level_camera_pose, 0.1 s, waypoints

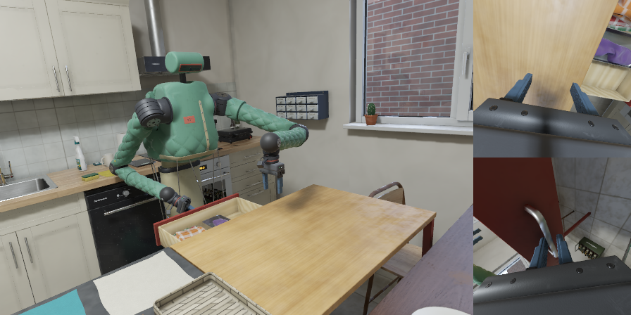R -272 661 1528, 80 52 -31, -36 82 45, 19. L 123 448 1257, 0 100 0, -63 0 78, 76. Base. Camera 707, -2 23 97, 100 8 0
R432665632580552469464582545019 L531612564500600500437500578076 B500500500

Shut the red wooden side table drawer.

R432665632580552468464582544000
